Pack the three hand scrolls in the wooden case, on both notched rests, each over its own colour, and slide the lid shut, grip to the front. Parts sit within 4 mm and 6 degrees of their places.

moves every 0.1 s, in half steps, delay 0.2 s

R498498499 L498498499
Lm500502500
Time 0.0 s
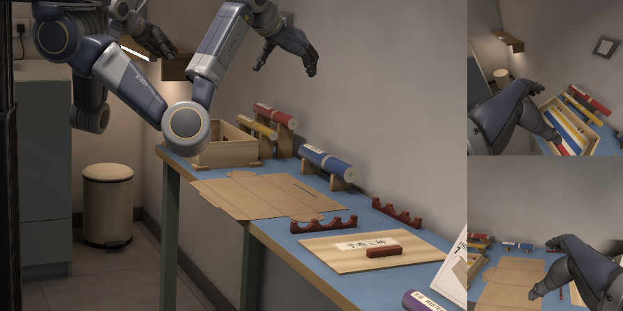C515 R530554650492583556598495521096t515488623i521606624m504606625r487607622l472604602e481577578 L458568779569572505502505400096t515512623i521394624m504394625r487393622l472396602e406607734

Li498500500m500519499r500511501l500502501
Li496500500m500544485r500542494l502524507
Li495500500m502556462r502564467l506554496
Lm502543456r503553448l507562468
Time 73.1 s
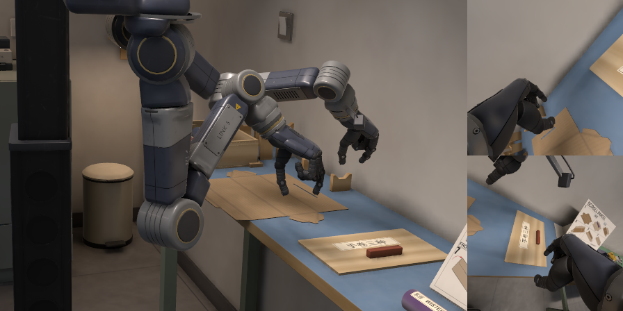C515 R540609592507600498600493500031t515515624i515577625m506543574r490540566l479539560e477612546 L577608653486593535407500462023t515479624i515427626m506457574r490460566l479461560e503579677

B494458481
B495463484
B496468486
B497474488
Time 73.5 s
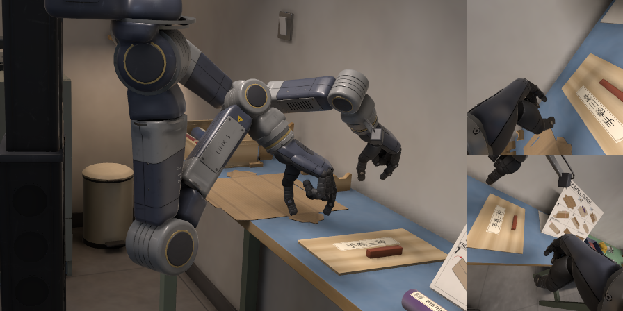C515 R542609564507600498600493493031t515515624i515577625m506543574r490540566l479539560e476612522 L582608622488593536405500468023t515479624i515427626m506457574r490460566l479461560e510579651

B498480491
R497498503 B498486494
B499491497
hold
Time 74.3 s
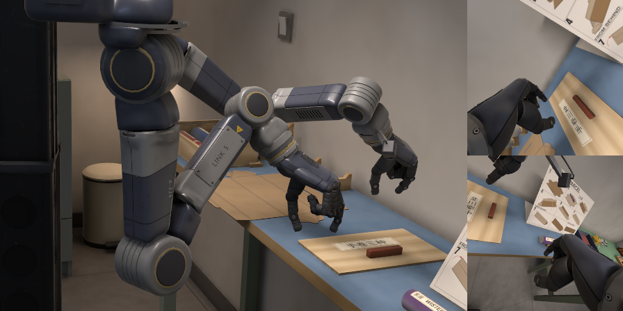C515 R542609545507600497599493489031t515515624i515577625m506543574r490540566l479539560e474612506 L585608602490593536404500472023t515479624i515427626m506457574r490460566l479461560e514579634

L508562443
L505560457
L499548480
L497532497
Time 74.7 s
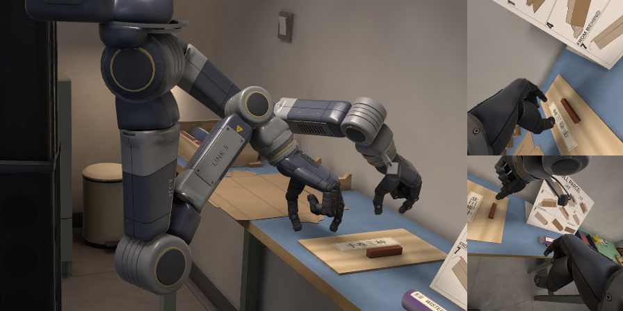C515 R542609546507600497599493489031t515515624i515577625m506543574r490540566l479539560e474612506 L586619593489593536404500472023t515479624i515427626m506457574r490460566l479461560e514580626

L496518505
L496508505
hold
L498500499
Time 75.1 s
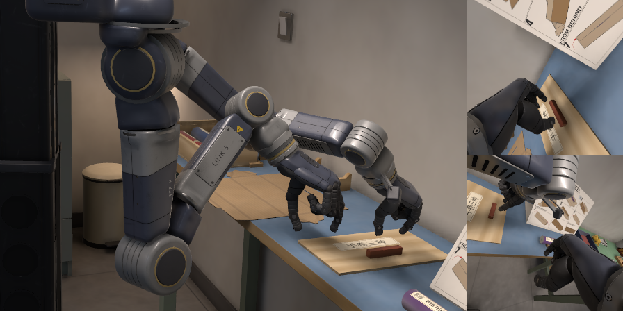C515 R542609546507600497599493489031t515515624i515577625m506543574r490540566l479539560e474612506 L586627591489593536404500472023t515479624i515427626m506457574r490460566l479461560e513583623

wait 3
Lt500501500i500499500m500500501
Lt500507501i501491501m500499511
Lt500519501i502480501m499488532
Lt500528499i505475500m498458547
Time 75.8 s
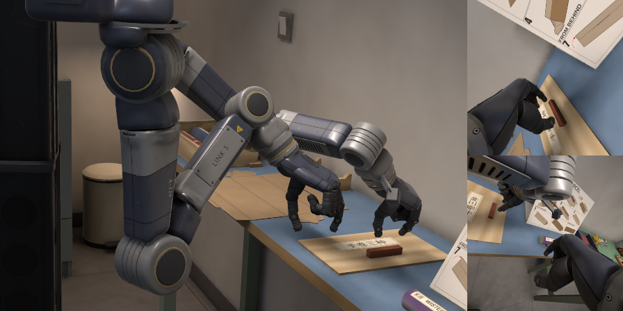C515 R542609546507600497599493489031t515515624i515577625m506543574r490540566l479539560e474612506 L586627591490593536404500472023t515480624i515427626m506457574r490460566l479461560e513583624

Lt501526498i504478498m499445540
Li507486497m501451519
Lm502471503
Li503497499m502487499
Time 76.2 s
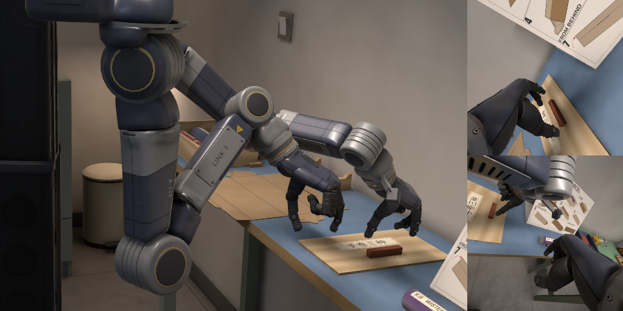C515 R542609546507600497599493489031t515515624i515577625m506543574r490540566l479539560e474612506 L586627591490593536404500472078t515505625i519401626m504423622r490460566l479461560e513583624

Lt500501500
hold
hold
L501506507500498500500t500495501i500504500m500505500
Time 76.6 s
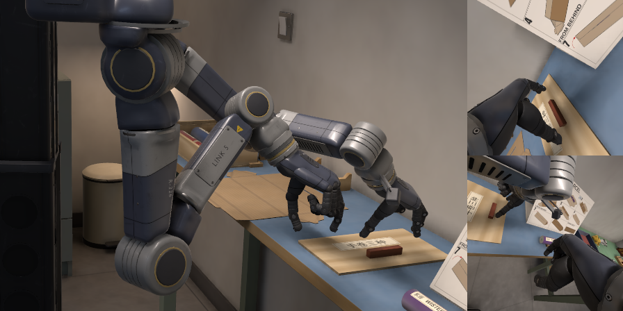C515 R542609546507600497599493489031t515515624i515577625m506543574r490540566l479539560e474612506 L586627591490593536404500472096t515512623i523397625m506394625r490460566l479461560e513583624

L504516512500496500500t500494501
L500526515t500495501m500505500
L497534518t500492502l500500499
L497538518t500499500i501495498l501500500e492508510
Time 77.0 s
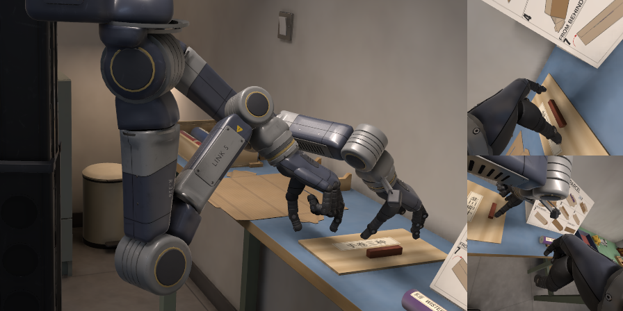C515 R542609546507600497599493489031t515515624i515577625m506543574r490540566l479539560e474612506 L587629592489593536404500471095t515510623i523402627m506397625r490460566l479461560e513583624

L496536516t500495502i501495499m500503501r500500499l500500499
L494526510t500488503i500499500m500508501r500500497l500500498
L495516507t499496500i500500499m500507500r499500500l500500501
L496508505t500496498i500506498m500511499r500500501l500500501
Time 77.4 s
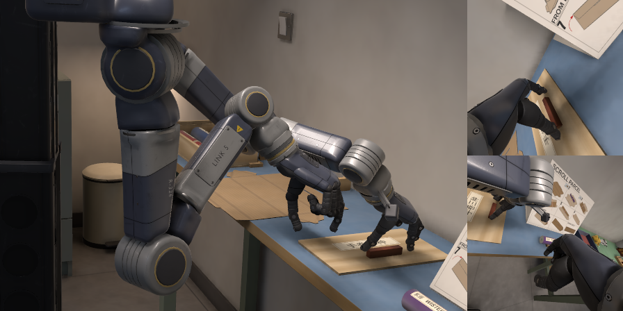C515 R542609546507600497599493489031t515515624i515577625m506543574r490540566l479539560e474612506 L586637596489593536404500471088t516505625i523403627m506400625r490460566l479461559e511585625

L497504503t500511497i500505498m500498499
hold
Li501509499
Lt500486501i500502501m500507500r500500499l501500499
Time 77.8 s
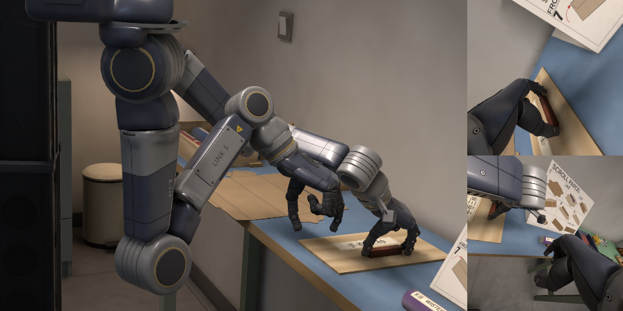C515 R542609546507600497599493489031t515515624i515577625m506543574r490540566l479539560e474612506 L586639597489593536404500471079t515501625i523406626m506407625r490460566l478461560e510587626

Lt500473502i500507502m500514500r500500497l501500497
Lt501465500i499510502m500518499
Li500511501r500500497
Lt501474498i500510500m500516498r500500497l501500498
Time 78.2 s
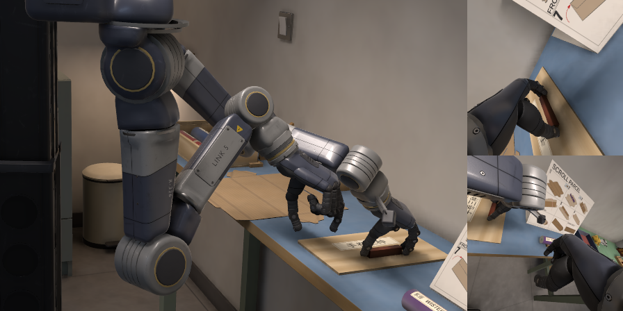C515 R542609546507600497599493489031t515515624i515577625m506543574r490540566l479539560e474612506 L586639597489593536404500471075t515498625i523410626m506408625r490460565l479461559e510587626

Ll501500498
Li501505500m499517498r500500497l500500498
Lr500500497l500500498
hold
Li501503500m500518498r500499497l500499498
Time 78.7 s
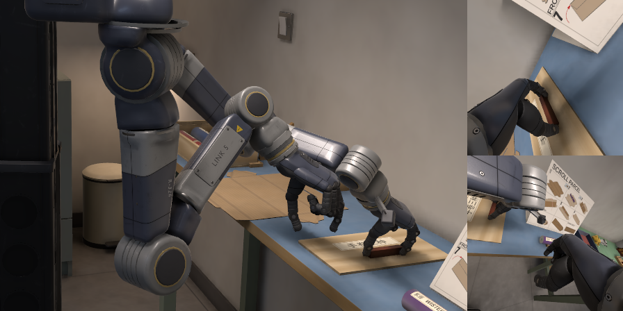C515 R542609546507600497599493489031t515515624i515577625m506543574r490540566l479539560e474612506 L586639597490593536404501471069t516496625i522416626m506407625r491460560l479461555e509587626

hold
hold
Lt499475498r499499499l500499499
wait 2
L499498502r500498499l500499499
L497488501
L497466501
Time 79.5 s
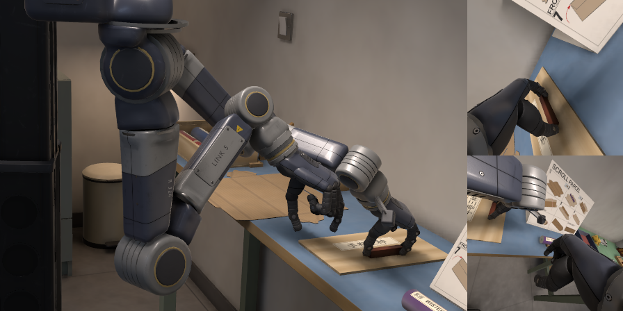C515 R542609546507600497599493489031t515515624i515577625m506543574r490540566l479539560e474612506 L586639597490593536404501471069t516496625i522416626m506407625r490459557l478459552e509587626

L496444500500502500500
L488444504500512500500
L478456506500522500500
L468470509500528500500
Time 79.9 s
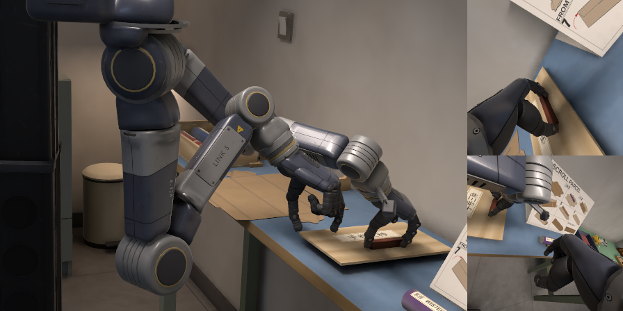C515 R542609546507600497599493489031t515515624i515577625m506543574r490540566l479539560e474612506 L586633597490593536404500471069t516495625i523416626m507406626r490457556l478458551e510586627

L466478510500532500500e467514549
L464480509500536500500e465512550
R500498500 L464482509500536500500e459514548
R512490507500500494500 L464482509500536500500e457514543
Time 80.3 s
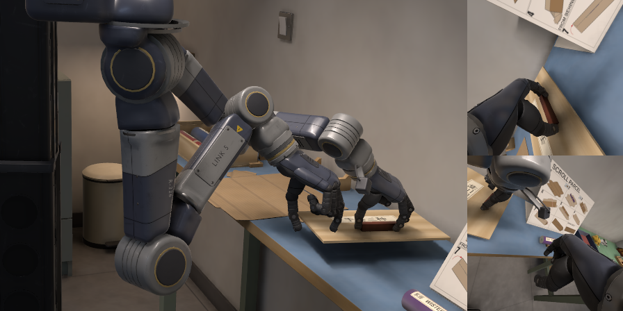C515 R542609546507600497599493489031t515515624i515577625m506543574r490540566l479539560e474612506 L580626599497593537400501492069t516495625i523417626m507406626r490457556l478458551e504588637

R526480515501500487500 L464482509500536500500e455510542
R542468524499500482500 L463482511499536502500e456508540
R552462527498502478500 L463484511499536502500e456506540
R542470524501502481500 L464484509500536500500e456502538
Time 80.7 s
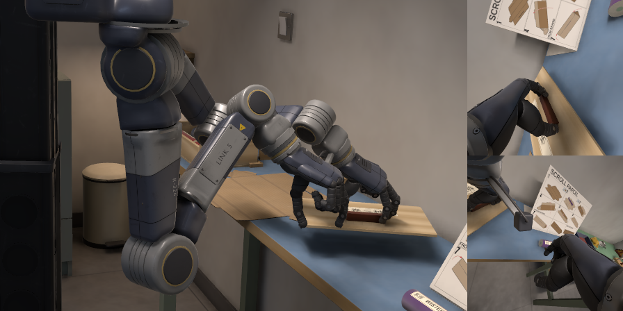C515 R545607547512599498599488489031t515515624i515577625m506543574r490540566l479539560e478612505 L573622601508593536402501520069t516495625i523417626m507406626r490457556l478458551e495591647

R526480515501500487500 L463482511500536500500t498477498i501502500m499520497e457498537
R512488507 L463480511499536502500e459494537
R503494503 L463482511499536502500e461490538
R500498500501500498500 L464482509500536500500e463486539
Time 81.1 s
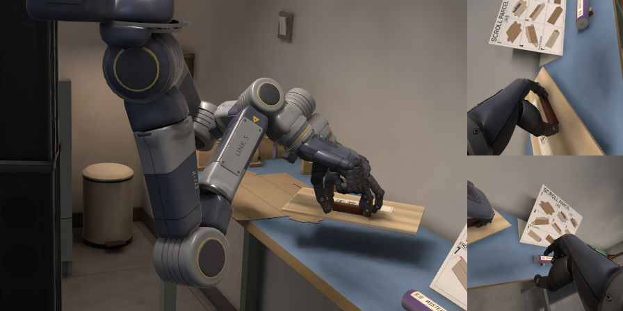C515 R555600552524597497596475488031t515515624i515577625m506543574r490540566l479539560e490609505 L566618603518593532412501547068t516495625i523417626m506406626r490457556l478458551e484592656

L464482509500536500500
L465482512499536502500
L465482512499536502500
L464482509500536500500
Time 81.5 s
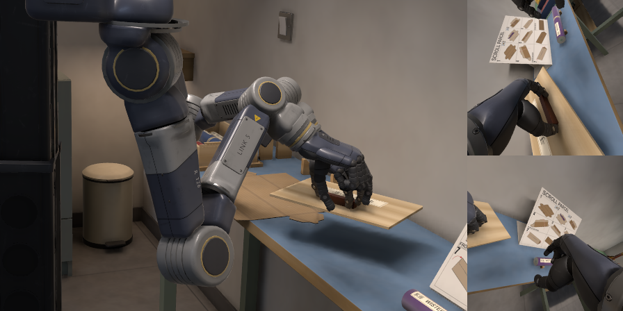C515 R556600553526597497596474488031t515515624i515577625m506543574r490540566l479539560e491609505 L558614605526593525428501570068t515495625i523417626m506406626r490457556l478458551e476589664

L466482510500536500500
L465482512499536502500
L463482511499536502500
L466482510500536500500
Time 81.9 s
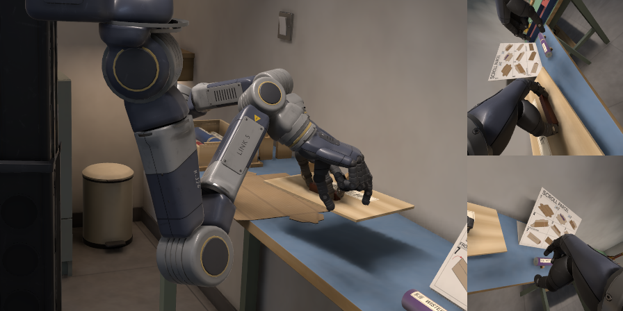C515 R556599553526597497596474488031t515515624i515577625m506543574r490540566l479539560e490609505 L551610608531594516450501587068t515495625i523417626m506406626r490457556l478458551e469584672

L466482510500536500500
L466482510499536502500
L466482510499538502500
L466482510499538502500
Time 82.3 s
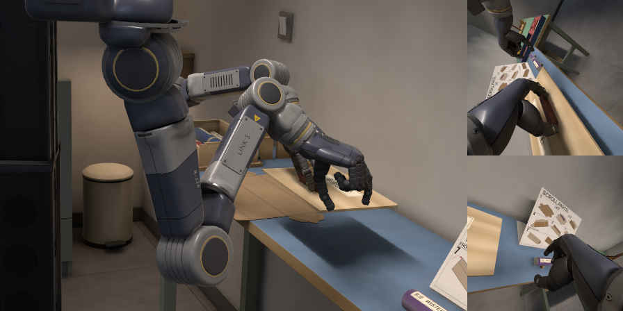C515 R556600553526597497596474488031t515515624i515577625m506543574r490540566l479539560e490609505 L543607610534594507476502597068t515495625i523417626m506406626r490457556l478458551e463579676

L468482511500536500500
L468484509500532500500e500482511
L474486507500528500500
L481490505502520501500
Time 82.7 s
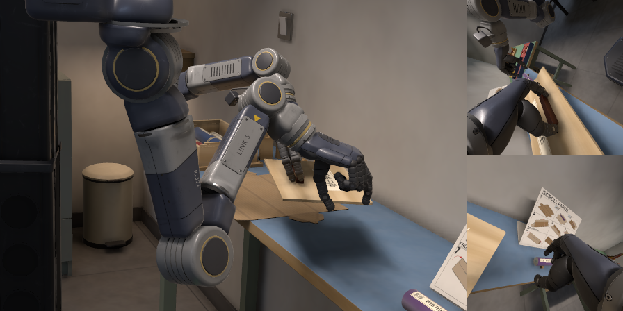C515 R556600553526597497596474488031t515515624i515577625m506543574r490540566l479539560e490609505 L536603613534594496505502600068t515495625i523417626m506406626r490457556l478458551e461576679

R499498497 L488494504501512503500t500476499i500501500
L492496499499506502500
L496498498500502500500
hold
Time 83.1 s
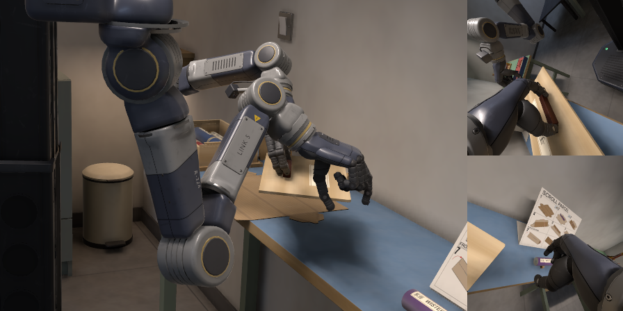C515 R556599553526597497596474489031t515515624i515577625m506543574r490540566l479539560e491609505 L532601614532594491521502598068t515495625i523417626m506406626r490457556l478458551e462574680

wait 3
L497498497
R497500497 L498498495
R498500495
hold
